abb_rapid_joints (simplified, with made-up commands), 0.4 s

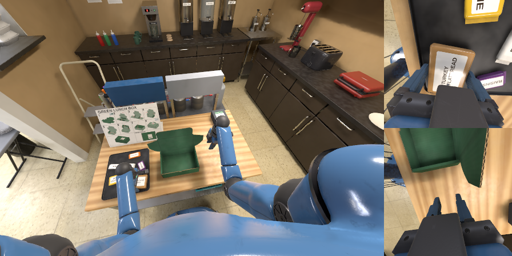R joints 5 12 101 11 -113 -90, 497 -212 164, 1 17 -99, 100 -1 0, 38. L joints 13 -5 95 0 -91 70, 397 288 19, 0 0 -100, 99 -13 0, 94. Torso joints 798. Base. Camera 104 -14 896, 60 -12 -79, -19 -98 0
T_ROB_R: MoveAbsJ [4.7,11.8,101.2,10.7,-113.1,-89.8], v10, fine, tool0;
T_ROB_R: g_MoveTo 38.1;
T_ROB_L: MoveAbsJ [12.7,-4.7,95.1,-0.2,-90.5,69.6], v10, fine, tool0;
T_ROB_L: g_MoveTo 93.6;
Set_torso [797.8];
Set_base [0.0,0.0,0.0];

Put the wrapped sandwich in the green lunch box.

T_ROB_L: MoveAbsJ [12.8,-4.8,95.1,-0.2,-90.6,69.6], v10, fine, tool0;
T_ROB_L: g_MoveTo 90.3;
Set_base [0.0,0.1,0.0];
